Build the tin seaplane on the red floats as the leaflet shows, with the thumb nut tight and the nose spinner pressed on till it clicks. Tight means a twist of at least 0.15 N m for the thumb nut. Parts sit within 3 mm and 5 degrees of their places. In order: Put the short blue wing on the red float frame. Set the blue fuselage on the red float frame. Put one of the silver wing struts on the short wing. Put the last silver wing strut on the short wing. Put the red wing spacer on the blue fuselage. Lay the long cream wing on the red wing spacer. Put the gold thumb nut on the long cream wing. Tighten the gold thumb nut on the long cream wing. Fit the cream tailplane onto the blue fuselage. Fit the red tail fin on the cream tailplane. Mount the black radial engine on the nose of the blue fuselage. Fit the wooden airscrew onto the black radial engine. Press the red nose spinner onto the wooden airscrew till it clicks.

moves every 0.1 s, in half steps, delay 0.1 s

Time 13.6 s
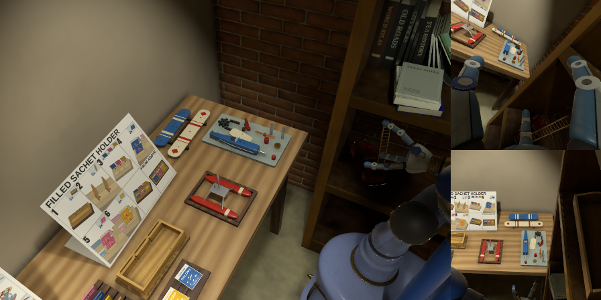C547 R603711446425520563563495578142t500418647i571541647m429541647e588679359

hold
R500498500
R500492500e500492500
R500482500e500482500
R500474500e500472500
R500468500e500466500
R500460500e500462500
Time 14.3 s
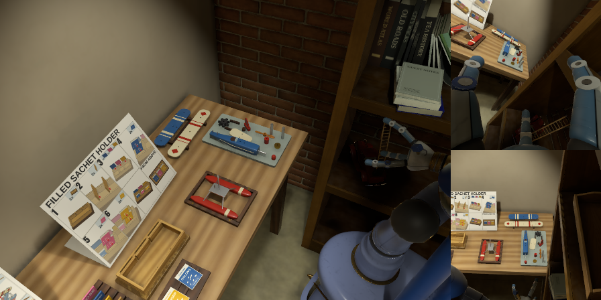C547 R603706446425520563563495578142t500418647i571541647m429541647e588674359

R500454500e500460498
R500448500e500460498
R500454500e500460500
R500458500e500460500
R500458500e500460500
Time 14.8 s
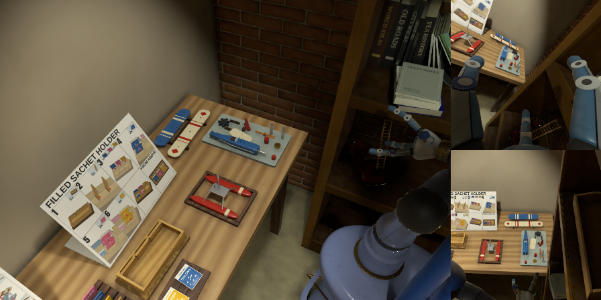C547 R603694446424520563563495578142t500418647i571541647m429541647e587665359

R500460500e500460500
R500462502e500460502
R500462502e500460502
R500460500e500460500
R500460500e500460500
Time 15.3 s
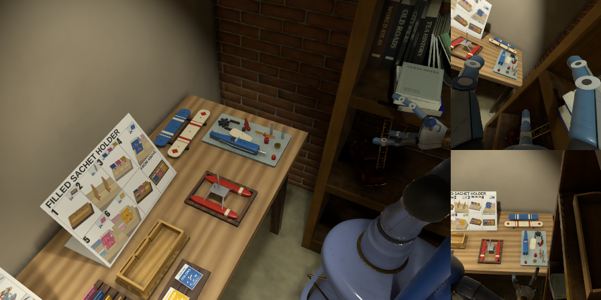C547 R603683446425520563563495578142t500418647i571541647m429541647e587653359

R500462500e502460500
R500460500e500460500
R500460500e500460500
R500458500e500460500
R500460500e500460500
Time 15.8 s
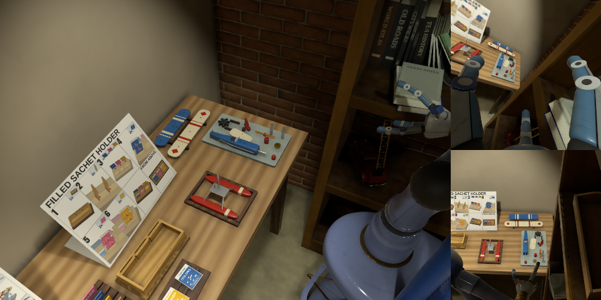C547 R603672446425520563563495578142t500418647i571541647m429541647e587642359

R500462500e500460500
R500460500e500460500
R500458500e500460500
R500462500e500460500
R500460500e500460500
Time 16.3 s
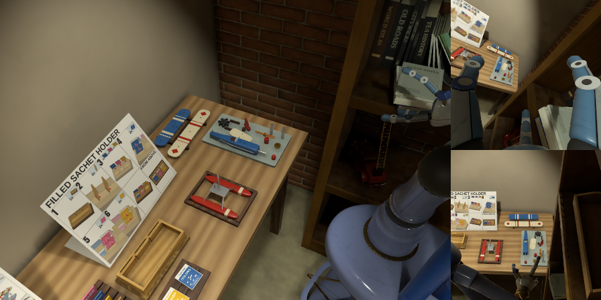C547 R603659446425520563563495578142t500418647i571541647m429541647e587629359

R500458500e500460500
R500458500e500460500
R500460502e500460500
R500462502e502460500
R500460500e500460500
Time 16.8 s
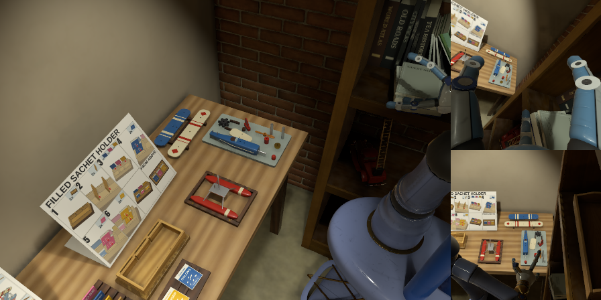C547 R603648446425520563563495578142t500418647i571541647m429541647e587618359

R500462500e500460500
R500464500e500460502
R500470500e500458502
R500478500e502466502
R500486500e502480502
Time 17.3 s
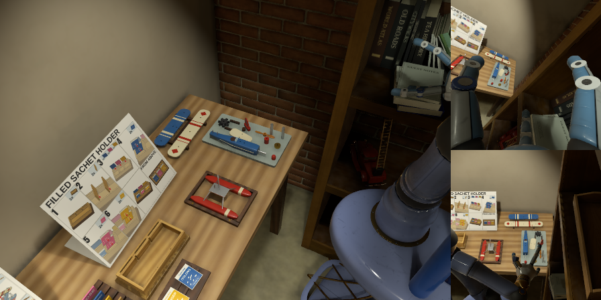C547 R603639446425520563563495577142t500418647i571541647m429541647e588607359

hold
hold
hold
hold
hold
B504501500
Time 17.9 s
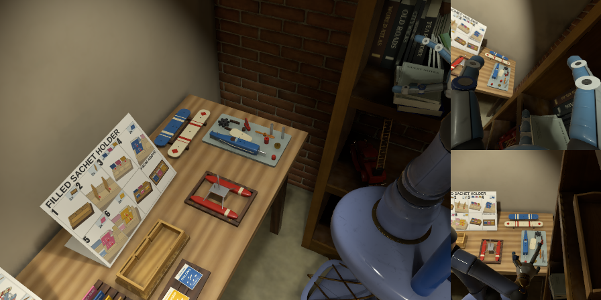C547 R603638446425520563563495578142t500418647i571541647m429541647e588606359

B510503500
B517506500
B523508500
B529510500
B535511500
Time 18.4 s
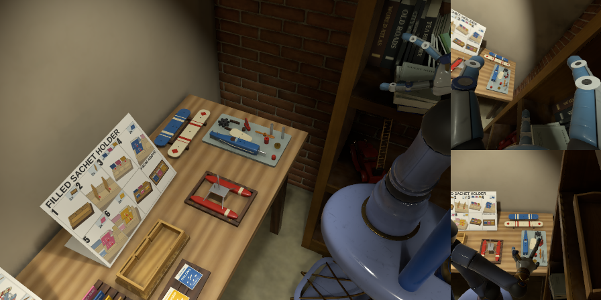C547 R595638449424520563563495578142t500418647i571541647m429541647e581606362

B539513501
B543515501
B546515500
B548515500
B549516500
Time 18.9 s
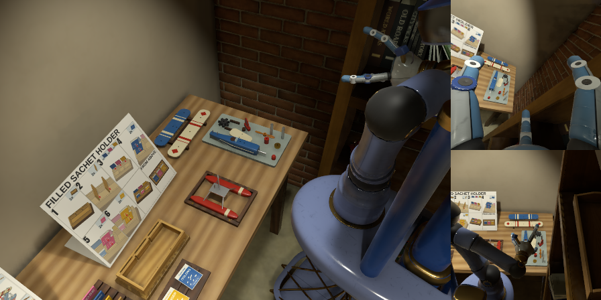C547 R572638460424520562563495578142t500418647i571541647m429541647e559606372

B548516501
B546516501
B544515500
B541513500
B537512500
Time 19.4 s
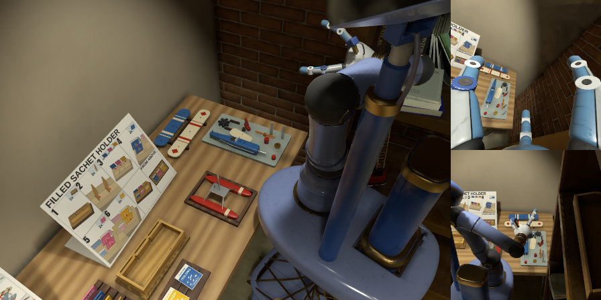C547 R545638471424520562563495578142t500418647i571541647m429541647e530606385

B531511500
B525508500
B519506500
B513504500
hold
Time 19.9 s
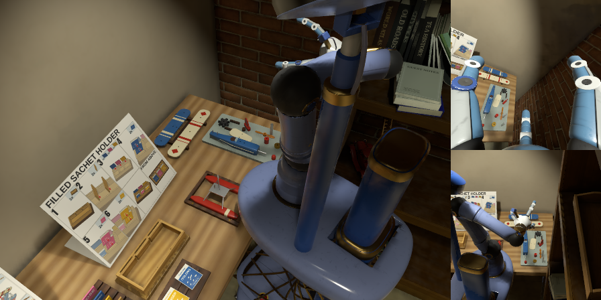C547 R533638477424520562563495578142t500418647i571541647m429541647e519606389

hold
hold
hold
hold
hold
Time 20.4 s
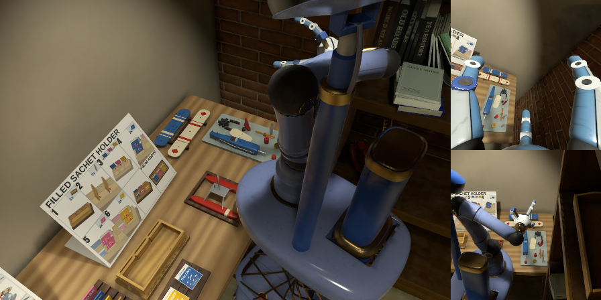C547 R533638477424520562563495578142t500418647i571541647m429541647e517606390

hold
R500504502499498496500
R503518510494496487500
R507536519490492473500e519494507
R514552526488488457500e532490510
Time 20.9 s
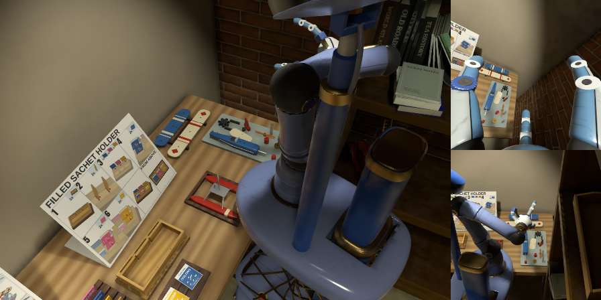C547 R533641478425527560560493579142t500418647i571541647m429541647e518605391

R517562534488480445500e539486517
R510566541496470442500e546486526
R490574544502458441500e546488528
R463580539508448438500e542490524
R442584534515436437500e538492523
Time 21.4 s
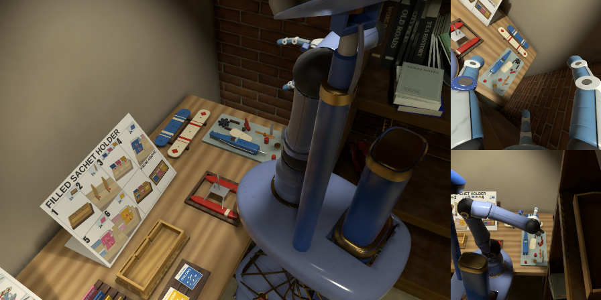C547 R532663489437570535518469594142t500418647i571541647m429541647e532601399

R432582532523426436500e534494526
R426572533529418435500e528494530
R415562530536410438500e523494533
R403550530543406446500e517496534
R390538525548404453500e511496533
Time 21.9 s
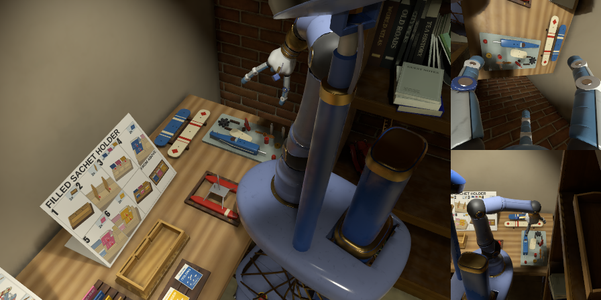C547 R513682497463591520436460565142t500418647i571541647m429541647e539600407

R381526517547404461500e504496530
R375516503546408469500e500498526
R376508491545416478500e497498521
R380504480540424484500e494498517
R395502474533436489500e494500513
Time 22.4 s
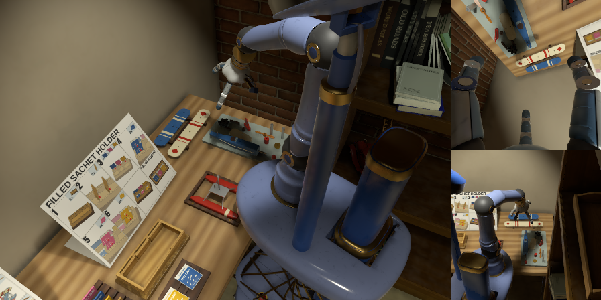C547 R480688499471590533405478476142t500418647i571541647m429541647e539599416

R418500473525450492500e495500509
R442498476518464496500
R470498484510480501500
R489500493
hold
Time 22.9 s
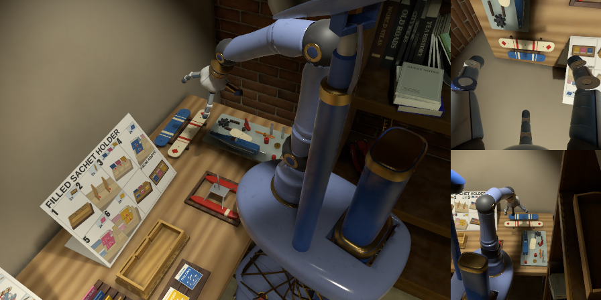C547 R463688494464585538419491442142t500418647i571541647m429541647e537599418

R500500500500500500500
hold
R498502502t500503500i497498500m503498500
R489514512495500497500t500509500i492496500m508496500
R477530523493500493500t500512500i490494500m510494500
R463552537490500489500t500510500i491495500m509495500
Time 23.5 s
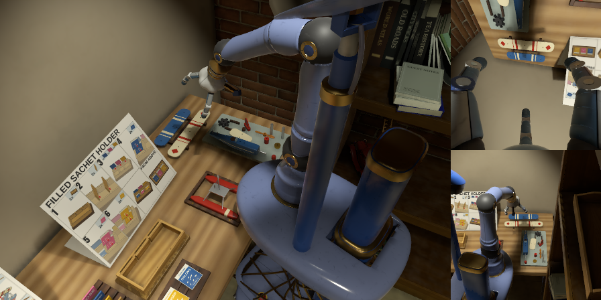C547 R461691496466587535419492442130t500427647i563537647m437536647e532599423

R452570549486500488500t500507500i491495500m509495500
R445580556484500486500t500506500i491495500m509495500
R442584561484500484500t500505500i491495500m509495500
R440586563484500484500t500506500i492495500m508495500
R440588563484500484500t500507500i497498500m503498500
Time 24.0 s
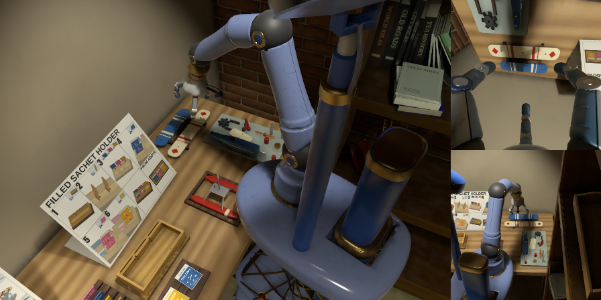C547 R448711510478595522418495443104t500437647i551529647m449529647e512605444

R440588563484500484500t500508500i497498500m503498500
R438586563486500484500t500499500i496498500m504498500
R438588563486500486500t500502500i490494499m510494499
R442588561486500486500i500500499m500500499
R451584553488500488500t500504500i499499500m501499500
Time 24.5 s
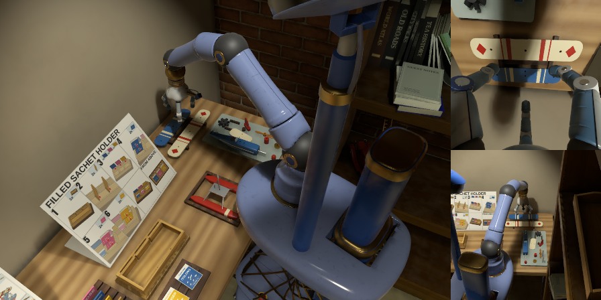C547 R430738528496600504418499443086t500444647i542524646m458524646e484641473

R461578540491500491500i505503500m495503500
R481562521
R495544507
R500520500
hold
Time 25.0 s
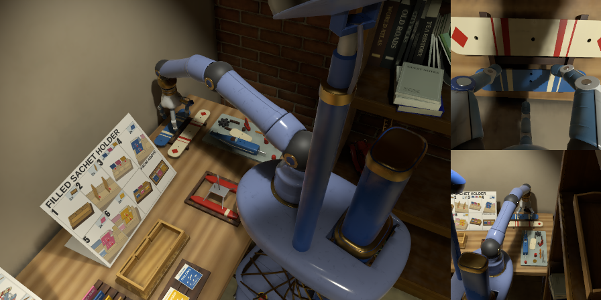C547 R425753533500600500418500443092t500446647i547527646m453527646e478661479

hold
hold
hold
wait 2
R493504495500502500500
R488512489500504500500
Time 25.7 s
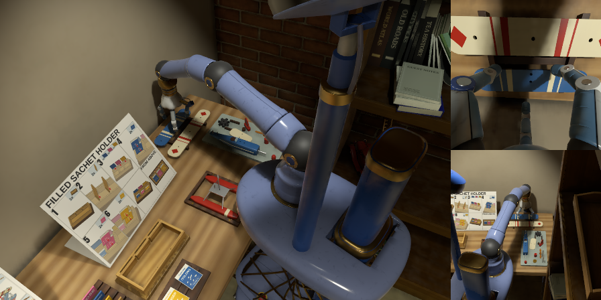C547 R425752533500600500418500443092t500446647i547527646m453527646e478661479

R490522489502504500500
R495528495
R498526498
R500522500
hold
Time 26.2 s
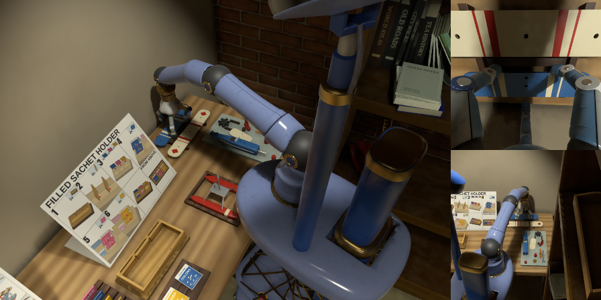C547 R423758531500600501416500445092t500446647i547527646m453527646e477664478

R500502500
hold
hold
Rt500505499i495497500m505497500
Rt500510499i490494500m510494500
Rt500512500i489494500m511494500
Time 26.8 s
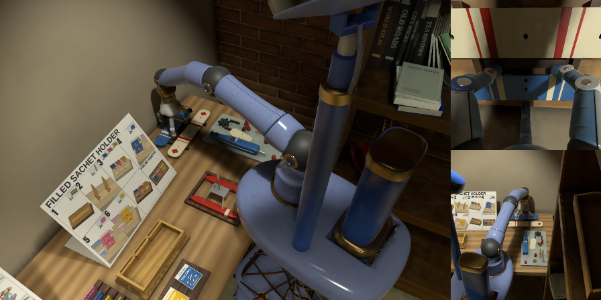C547 R423760531500600501416500445087t500449647i545526646m455526646e476665479

Rt500503500i496498500m504498500
Rt500504499i493496499m508495499
Rt500508499i488494498m514492498
Rt500508499
Rt500511498i488497498m517490496
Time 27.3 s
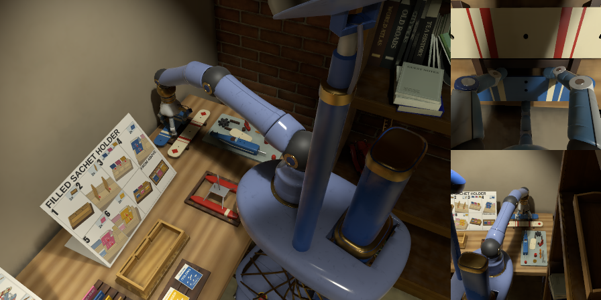C547 R423760531500600501416500445070t500457646i536518646m461523647e476665479

Ri489500498m517489496
Rm515490497
Ri489501499
R500490500
R500470500t500507499i489502499m515489497
R502456500
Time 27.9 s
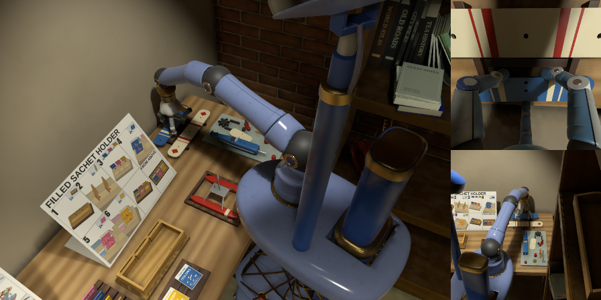C547 R423757531500600501417500445067t500460646i534518646m459523647e477663478

R502454500
R500466500i492496498m517491497
Rt500506499m516492497
Rt500505499i493497498
Rt500503500i494501499m513492498
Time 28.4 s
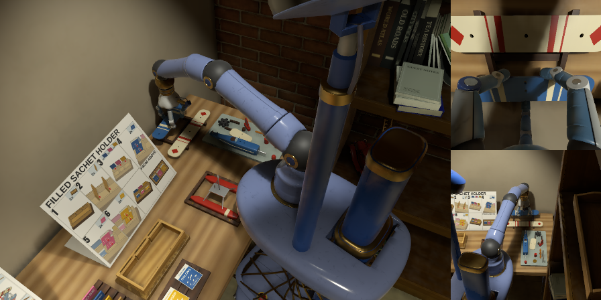C547 R423750531500600501417500445066t500461646i534515646m460524647e478659478

R500498500t500502499i495504499m511493498
Rt500501500i497505500m509493499
Rt500501500
Rt500504500i493502499m512492498 B496500500
Rt500507499i490500498m516490497 B484500499
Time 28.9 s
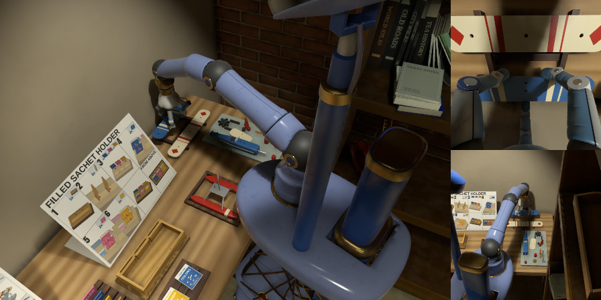C547 R423750531500600501417500445068t500460646i534517646m459523647e478659478

B469500499
Rt500504499i493501499m514491497 B460500499
Rt500501499i496503500m512493498 B460500498
Rt500500499i498505500m510494498 B468500499
Ri499505500m509495499 B484500500
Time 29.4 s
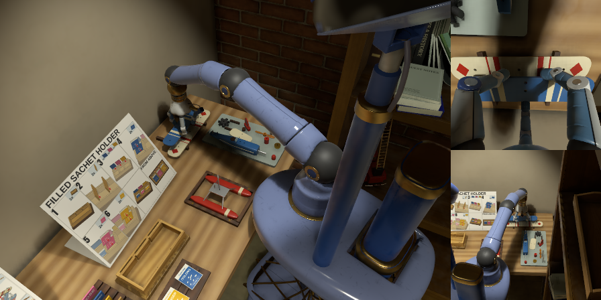C547 R437750520500600501416500445067t500460646i533517646m459523647e490659467

Rt500503500i495503500m512493498
Rt500506499i490499498m516490497
Rt500507499i489499498m517489497
Rt500506499m516490497
R500500500t500504499i493502499m515491497
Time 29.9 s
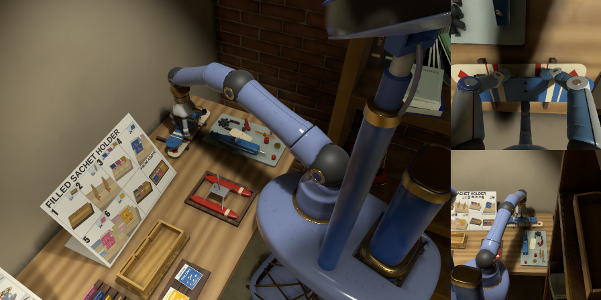C547 R439750518500600501416500445066t500461646i532517646m458523647e493659464

Rt500502500i495503500m513493498
Rt500501500i497504500m511493498
Rt500501500
Rt500501500m510494499
R500498500m512493498
R500484500t500503499i495503499
R500464500i494502499m513493498
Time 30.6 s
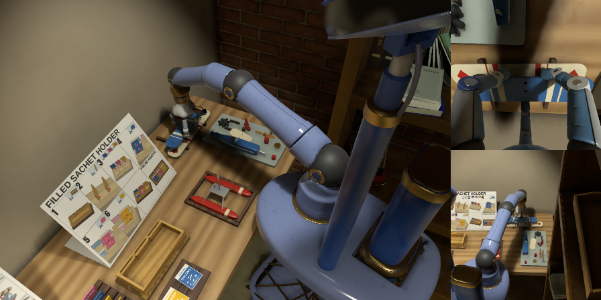C547 R439750518500600501416500445067t500460646i533518646m458523647e493659464

R501440496500504500500
R505422491500512500500i494502499
R509426481500524500500t500503500i493502499m514492498
R512440468500538500500
R516460455500552500500
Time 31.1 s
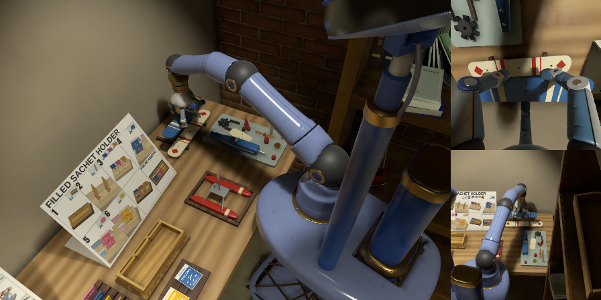C547 R440734516499600501411500454067t500461646i533518646m458523647e495648461

R523478446500564500500i494503499m513492498
R526488440498574498500t500502499i496503499m512493498
R526492438498576498500t500501500i497504500m511493499
R525496436500578500500
R525496436500578500500t500503499i494502499m513492497
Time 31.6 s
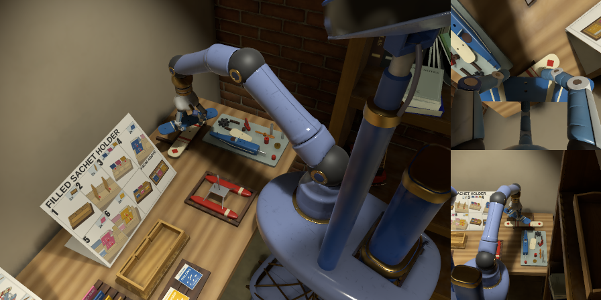C547 R446728499500600501403500523068t500460646i533518646m458523647e499629445

R525494436500576498500t500504499i493501499m514492497
R526496438500576498500
R526496438500578500500t500503499
R526496438500578500500i495502499m513493498
R525496436498576498500
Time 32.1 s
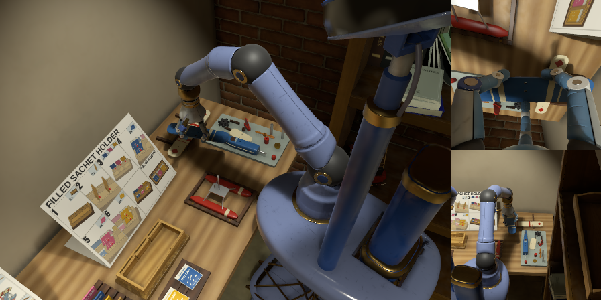C547 R452727483500600501439499579067t500461646i533518646m458523647e500620434

R525496436498578498500
R528496438500578498500t500504500i492501499m515491498e510478444
R526494438502576498500t500504499m516491497
R523494436500576498500
R526496438500578500500t500503499i494502499m515492497
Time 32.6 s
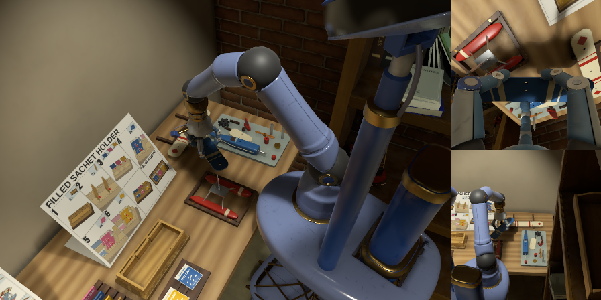C547 R460726465500600500509500600066t500461646i533518646m458523647e504613419

R528496438500578500500t500502500i495502499m513492498
R525496436500578498500
R524496440500574498500m514492498
R521498447500566498500i494502499
R515506464500546498500
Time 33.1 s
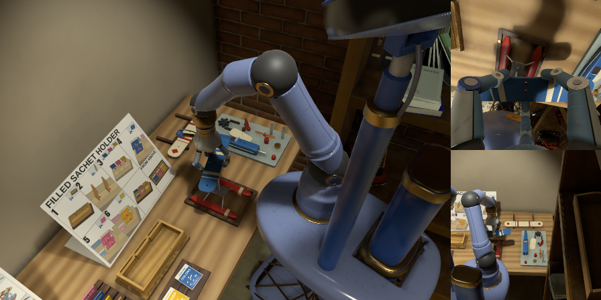C547 R467725448500600500574500567067t500461646i533518646m458523647e511608407

R508518483500522498500
R503516495500508498500
Ri496499499m514493498
R500500500
hold
